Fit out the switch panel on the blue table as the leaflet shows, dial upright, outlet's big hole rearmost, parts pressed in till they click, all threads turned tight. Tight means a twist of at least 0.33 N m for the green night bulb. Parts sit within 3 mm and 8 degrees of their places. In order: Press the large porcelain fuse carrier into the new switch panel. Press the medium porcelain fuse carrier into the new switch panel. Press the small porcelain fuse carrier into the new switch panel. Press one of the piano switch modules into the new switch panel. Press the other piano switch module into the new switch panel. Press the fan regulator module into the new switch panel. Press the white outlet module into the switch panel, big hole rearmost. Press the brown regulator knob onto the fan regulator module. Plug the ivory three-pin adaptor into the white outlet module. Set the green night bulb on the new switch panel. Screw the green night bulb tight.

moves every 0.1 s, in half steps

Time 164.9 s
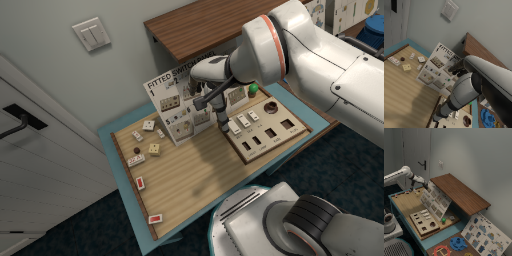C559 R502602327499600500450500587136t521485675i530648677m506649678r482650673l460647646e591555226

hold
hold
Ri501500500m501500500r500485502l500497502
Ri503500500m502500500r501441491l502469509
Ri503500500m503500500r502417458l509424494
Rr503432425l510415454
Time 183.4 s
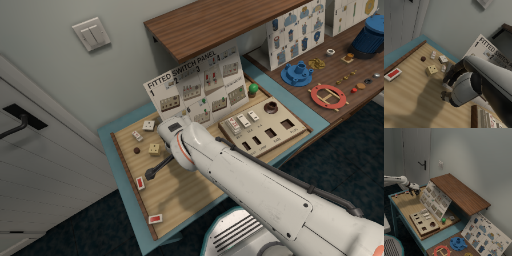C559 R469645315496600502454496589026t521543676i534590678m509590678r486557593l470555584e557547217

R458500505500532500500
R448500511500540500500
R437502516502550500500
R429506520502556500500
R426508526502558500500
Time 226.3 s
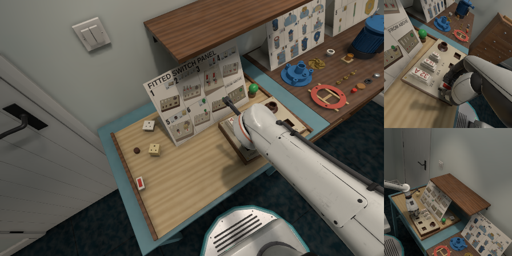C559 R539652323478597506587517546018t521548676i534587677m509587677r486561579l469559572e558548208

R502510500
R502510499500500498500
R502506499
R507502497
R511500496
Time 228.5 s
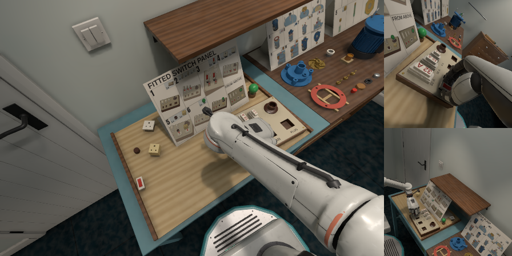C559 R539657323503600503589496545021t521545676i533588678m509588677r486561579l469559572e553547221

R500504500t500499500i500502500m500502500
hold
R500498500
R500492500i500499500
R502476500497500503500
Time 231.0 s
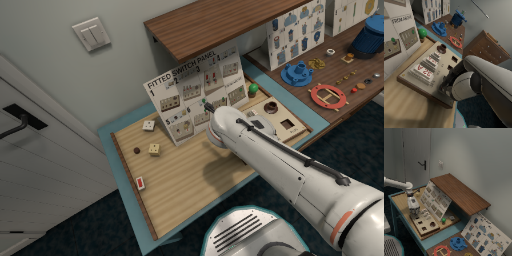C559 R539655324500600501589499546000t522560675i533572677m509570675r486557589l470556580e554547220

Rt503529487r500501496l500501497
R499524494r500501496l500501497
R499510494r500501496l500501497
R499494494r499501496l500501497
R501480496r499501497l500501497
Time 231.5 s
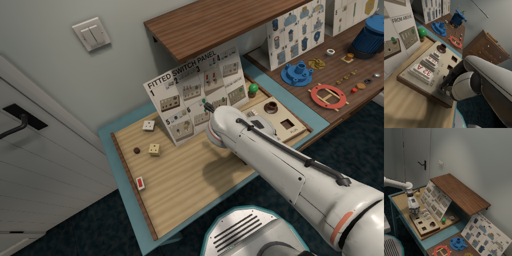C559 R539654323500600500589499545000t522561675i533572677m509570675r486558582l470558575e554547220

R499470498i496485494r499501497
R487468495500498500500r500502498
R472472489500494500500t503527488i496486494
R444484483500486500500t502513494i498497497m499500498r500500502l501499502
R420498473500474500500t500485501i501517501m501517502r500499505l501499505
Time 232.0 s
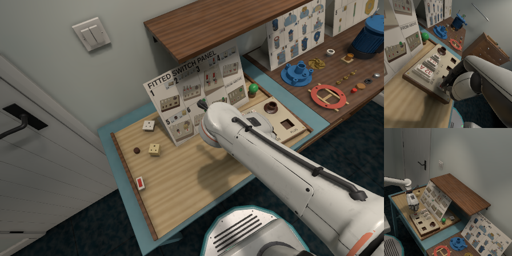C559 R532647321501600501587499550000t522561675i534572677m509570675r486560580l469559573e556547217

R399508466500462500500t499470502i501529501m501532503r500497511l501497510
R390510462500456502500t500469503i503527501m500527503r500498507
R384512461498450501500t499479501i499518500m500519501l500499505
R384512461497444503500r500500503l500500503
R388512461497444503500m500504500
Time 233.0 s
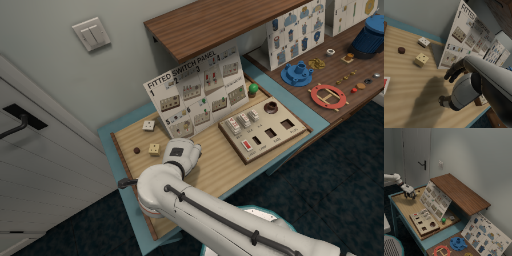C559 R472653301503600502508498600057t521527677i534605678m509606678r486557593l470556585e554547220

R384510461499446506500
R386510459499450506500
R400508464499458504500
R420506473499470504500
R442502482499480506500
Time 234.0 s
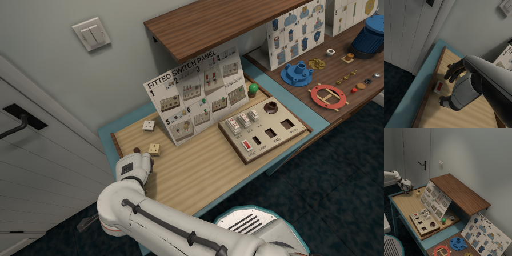C559 R437656290500600502461498592057t521527677i534605678m509606678r486557593l470556585e541548225

hold
hold
hold
R492508498
R484518496
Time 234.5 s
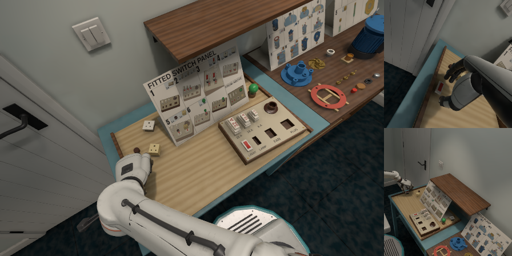C559 R435657289500600502461498592057t521527677i534605678m509606678r486557593l470556585e541548226

R482528496
R488532497
R496528499
R500516500
hold
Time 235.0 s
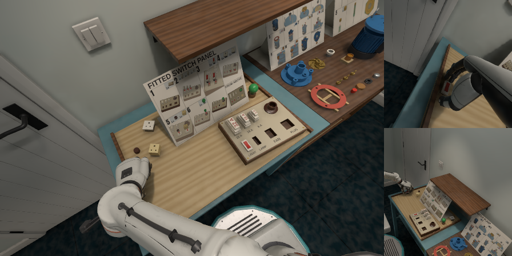C559 R433664289500600502461498592057t521527677i534605678m509606678r486557593l470556585e535550228

hold
hold
Rt500504500i500497500m500497500
Rt500506500i500495500m500495500
Rt500506500i500495500m500495500
Rt500505500i500495500m500494500
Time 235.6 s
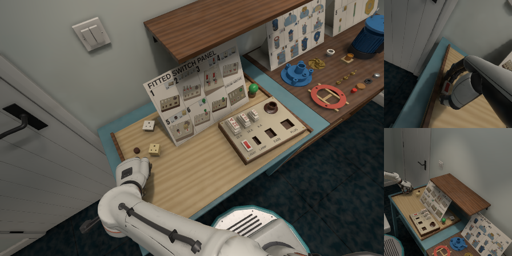C559 R433664289500600502461498592047t521532677i534601678m509601678r486557593l470556585e535550228

Rt500505500i500495500m500494500
Rt500501500i500499500m500499500
Rt501513497i499495499m500495498r500500498l500500498
Rt502526493i498489497m500489496r500500496l501500496
Rt503534490i498484496m499484494r500500496
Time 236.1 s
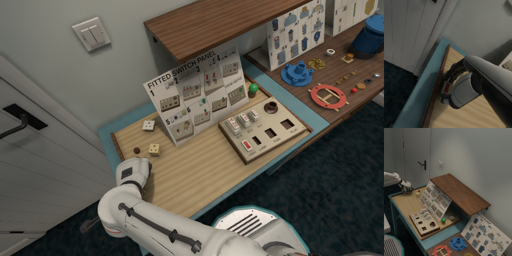C559 R433664289500600502461498592042t522535677i534599678m509599678r486557591l470556583e535550228

Ri498483495r500500496l501501496
Rt502533490i498482495m499482494r500500496l501501496
Rm500483494r500501496
Rr500501496l500501497
R502496500r500501496l500501497
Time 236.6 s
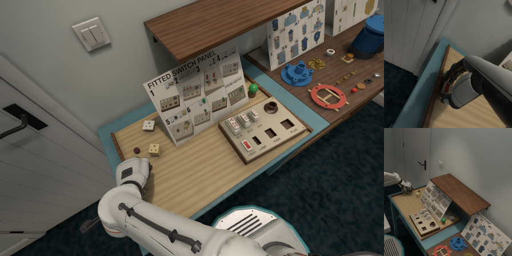C559 R433664289500600502461498592041t522535677i534598678m509598678r486557585l470557578e535550228

R501486502
R503470507r499501497l500501497
R507452516
R510438529500500502500
R520424548499498504500r500502499l500501499
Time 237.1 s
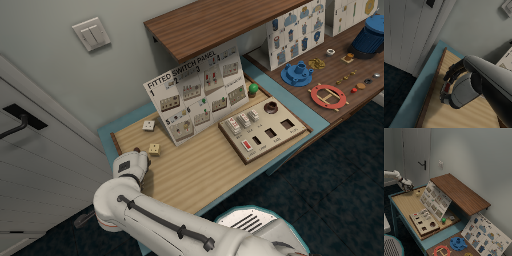C559 R434655293499600502461498592041t521535677i534598678m509598678r486558581l469559573e539549227

R532418565501498504500
R552424578501498504500
R567436581501498504500r499502499
R581454583501498504500
R591468577503500505500
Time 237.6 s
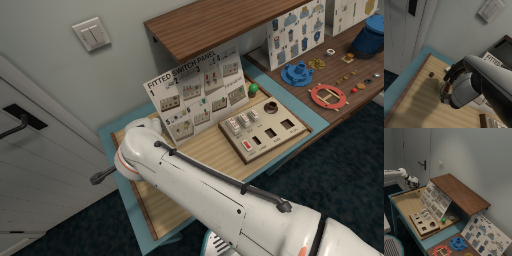C559 R448637313494600502459496591041t521535677i534598678m509598678r485561579l469560572e550547224

R601482571503500507500
R607488568503498507500
R611494561503498505500
R615496554503500505500
R617498544503500507500
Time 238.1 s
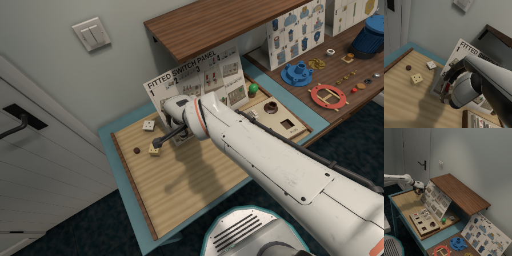C559 R477634330488599503458492590041t521535677i534598678m509598678r485561579l469560572e556547216

R620498538503498507500
R622500531501498504500
R624502525501498504500
R624506515501498504500
R626508507501498504500
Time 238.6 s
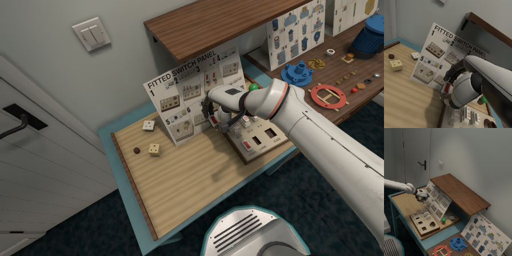C559 R510634338480598504457487589041t521535677i534598678m509598678r485561579l469560572e555548210

R624514498499498504500
R621522491500500502500
R614534477500500502500
R604546467498498501500
R582552464498498501500
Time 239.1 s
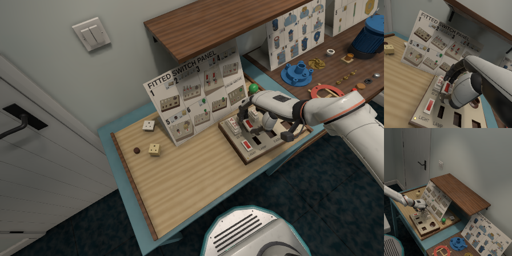C559 R542641334475597506457483589041t521535677i534598678m509598678r485561579l469560572e551548211

R555552468
R531546474496498499500
R514536483
R504524491
R501514496
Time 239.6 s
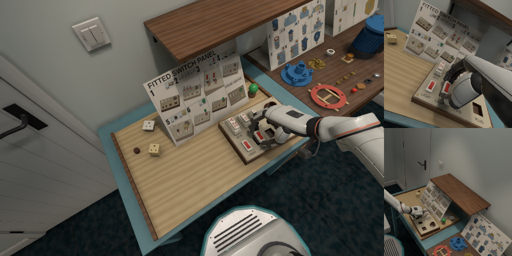C559 R550651328474596505456484588041t521535677i534598678m509598678r485561579l469560572e551547215

hold
hold
hold
hold
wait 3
R499500498
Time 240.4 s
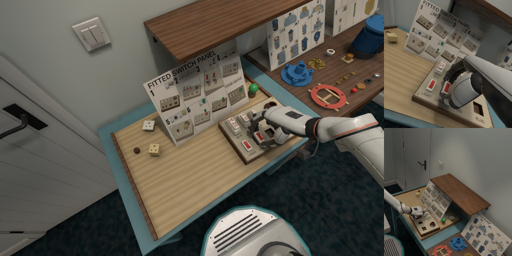C559 R551652328475597504456484588041t521535677i534598678m509598678r485561579l469560572e551547215

hold
hold
hold
R500504500502500499500
R500508500
R500508500
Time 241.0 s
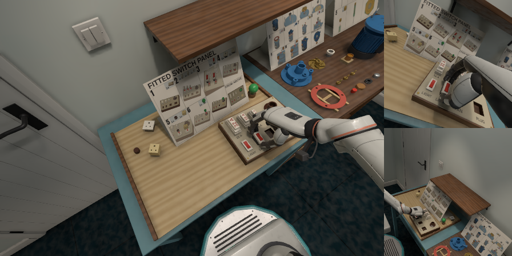C559 R550653328476597506456484588041t521535677i534598678m509598678r485561579l469560572e551547215

R500506500
R507502497
R512502494500500498500
R507502497499500494500
R499502498499500487500
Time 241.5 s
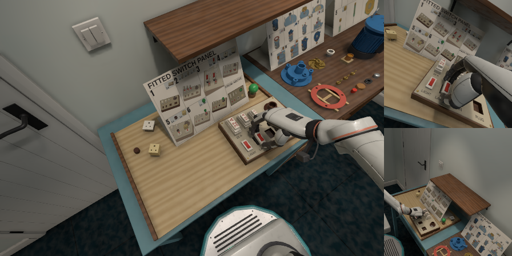C559 R552654328477597506456484588041t522536676i534598678m509599678r485561579l469560572e551547215

R490504498497500477500
R486508499495500468500
R485510501496500472500
R487508501499500479500
hold
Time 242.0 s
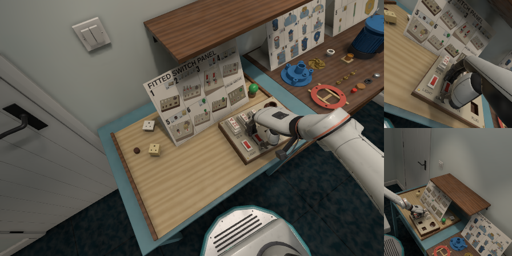C559 R550656328498600502454497589041t521536676i534598678m509599678r485561579l469560572e551548209

hold
hold
R500506500
R500508500t501525493i498487497m499487496
Rt500509498i499495499m500496499
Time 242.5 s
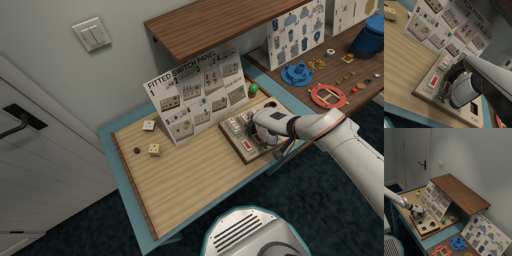C559 R549656328500600503454498589041t521536676i534598678m509599678r485561579l469560572e551548209

Rt500499500i500501500m500501500
Rt500499500
Rt500499500i500502500m500502500
Rt500498500i500502500m500502500
Rt500497500i500504500m500504500
Rt500496500i500503500m500503500
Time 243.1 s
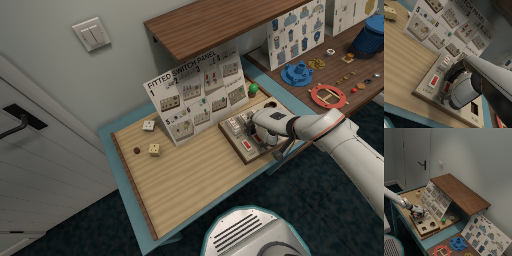C559 R549657328500600503454498589048t521533676i534602678m509603678r485561579l469560572e551548209

Rt500496500i500501500m500501500
R500498500t500496500i500499500m500499500
R500492500
R502476499498500500500r501499501l500499501
R502464499496500499500t500502500i500497500m500497500r501496515l501496512
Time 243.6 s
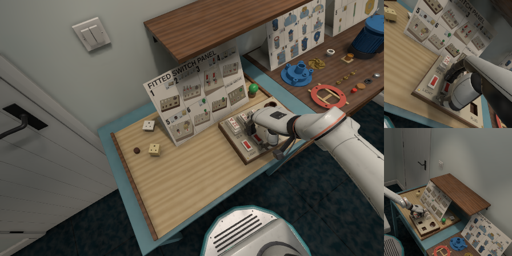C559 R550655328500600502454498589053t521529676i534603678m509603678r486561580l469560573e551548208

R502470500t500508500i500492500m500492500r501496514l501496512
R500484502t500511500i500488500m500488500
Rt500510500i500488500m500488500r499500502
Rt500510500i500489500m500489500
Rt500509501i500495500m500494500l501500500
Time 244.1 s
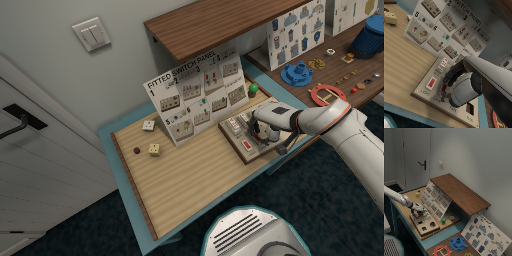C559 R550651328500600501454499589024t521542676i534587678m509588678r486557593l469556585e551548207

Rt500501499i499498499m500498499
Rt501511497i499492498m500493497r500501498l501500498
Rt500503500i500499500m500499500r500500501l501500500
Rt501509498i499497499m500496499r500500499l500500499
Rt502518494i498493497m499492497r500500496l500500497
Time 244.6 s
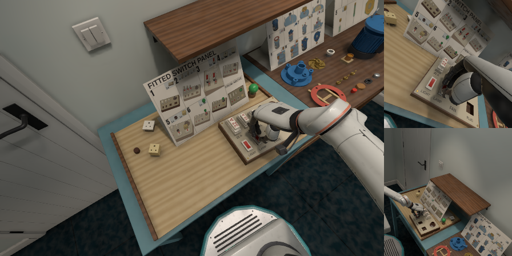C559 R550651328500600501454499589009t522551675i533582677m509582677r486557593l470556584e551548207

Rt500499500i500501500m500501500r500500501l500500501
R500502498t500502500i500499500m500499500r500501499l500500499
R500512498t498488504i502506502m501507503r500500503l500500502
R502522500i501504502m500504502
R502524500
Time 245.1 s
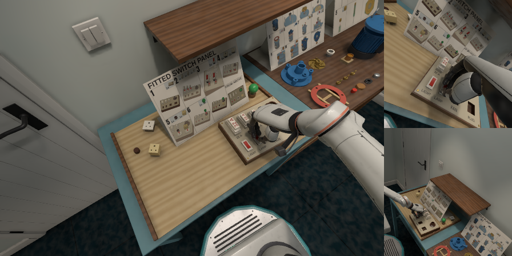C559 R550653328500600501454499589008t521552675i534583678m509580676r486557593l469556584e551548208

R500524498m500505502
R499530498t500496502
R499530498t500496502m500507504
R500528498m500509505
Rt499496502m501510506
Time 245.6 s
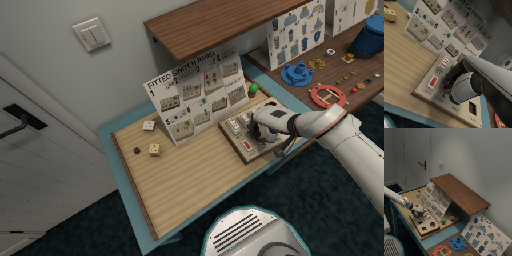C559 R550655328500600501454499589010t522551676i534584678m509579675r486557594l469556584e551548209

Rt499495501m501511506
Rm501512506
R500526498t499494501m500513507
R500512498m500514507
R500496498m500515508
R502484500m501516508
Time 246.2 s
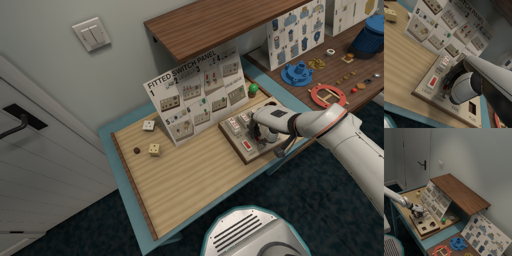C559 R550654328500600501454499589016t521546677i534584678m508582677r486557594l469556584e551548208

R501474502t500501500m501514506
R511468505t501503499m500502500
R524464512t501501499i500502500m500493496
R541466528500498502500t500495500i500507500m500498496
R557468546501496502500t500488500i500513500m500506497
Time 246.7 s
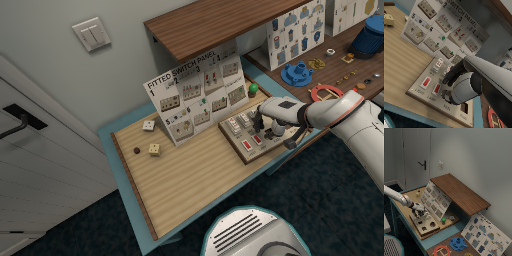C559 R555645331500600501453499588021t521546677i534587678m509590679r486557594l469556584e551548210

R567474567501494502500t500484500i500516500m500513499
R566480585501492502500t500485500i500514500m500513500
R561488599504492501500t500491500m500508500
R552492604506492501500i500504500
R539496608505492503500
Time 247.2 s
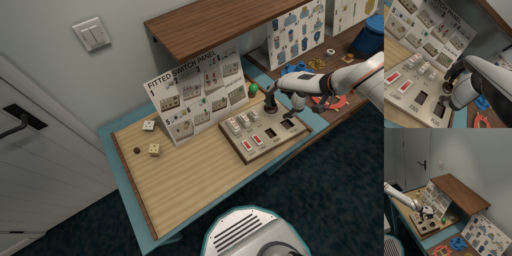C559 R571640355497600503447496585056t521528677i534605678m509605678r486557594l469556584e559549235

R529498614507492504500
R514500614507490504500
R500500615507490504500
R480502610508492502500
R464504609510492502500
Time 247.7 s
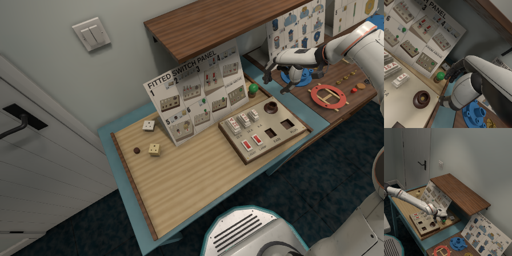C559 R575640386493600505439491579057t521527677i534606678m509606678r486557594l469556584e569560264

R449510605509492504500
R442518597509492504500
R434528591509492504500
R431534585507494504500
R437534569507496504500
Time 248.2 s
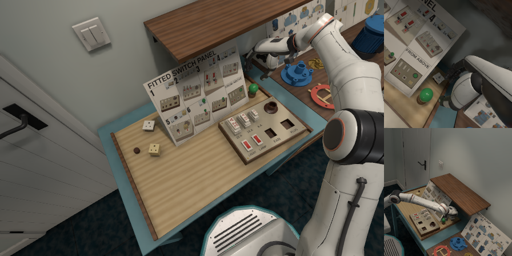C559 R559647413489599508433487573057t521527677i534606678m509606678r486557594l469556584e569578286

R446532553507496504500
R461522534
R471516520
R481508510504500501500
R489502504
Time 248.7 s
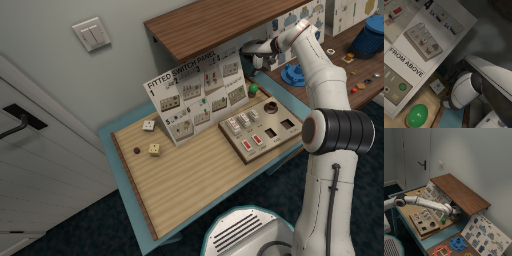C559 R550654422488599510432484572057t521527677i534606678m509606678r486557594l469556584e567588294

R496498501
hold
R499498498
R499498498
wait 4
R499496496
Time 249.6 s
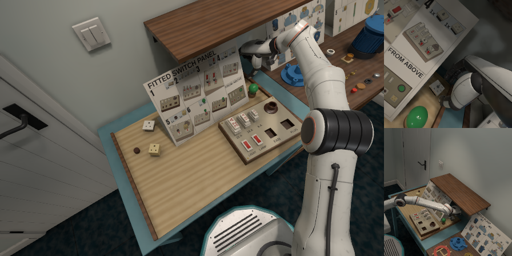C559 R549654422487599511432483571057t521527677i534606678m509606678r486557594l469556584e567587294

hold
hold
hold
R497500497499506498500t500501500i500499500m500499500
R495502497497514497500
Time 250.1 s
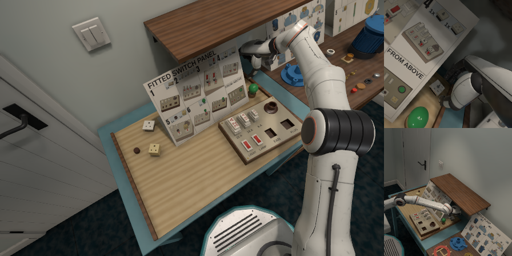C559 R549654422488599510434484574056t521528677i534605678m509605678r486557594l469556584e566586293

R488504497495522497500
R486508499491530496500
R482512498487540495500
R480518497485546494500
R484524498489536493500
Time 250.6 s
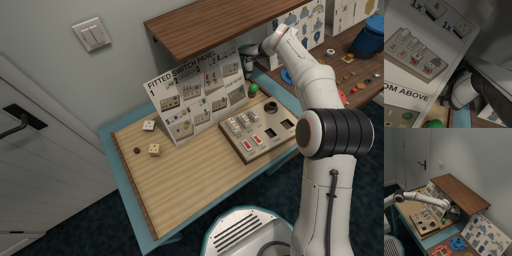C559 R545658422493600501463496593055t521528677i534605678m509605678r486557594l469556584e560581290

R490528498495520495500
R496524499
R499514498t500503500i500496500m500496500
R499506498500500500500t500505500i500494500m500494500
R500500498t500505500i500494500m500494500
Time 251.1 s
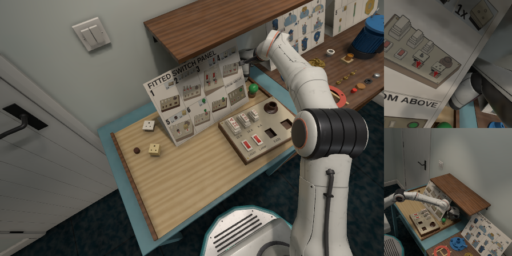C559 R545664422495600500468498595047t521532677i534600678m509600678r486557594l469556584e558581290

Rt500505500i500494500m500494500
Rt500505500i500494500m500494500
Rt500505499i500497499m500497499
Rt501518496i499492498m499492497r500501497l501500498
Rt503531491i498487496m499487494r500500496l501501496
Rt503534490i498484496m499485494r500500496
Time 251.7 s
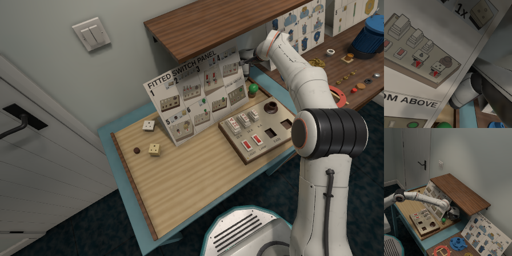C559 R545664422495600500468498595040t521535677i534597678m509596678r486557591l470556582e558582291

Rt503534490i498482495m499483494r500500496l501501496
Rr500500496l501501497
Rr500501496l501501497
Rr500501496l500501497
R499496498
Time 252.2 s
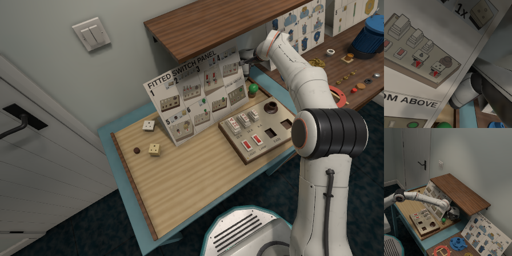C559 R545664422495600500468498595040t521535677i534596678m508596678r486558585l470558577e558581291

R501486496r499501496l500501497
R505472495
R512452491m500484494r500501497l500501497
R523436481r500502498
R537426464
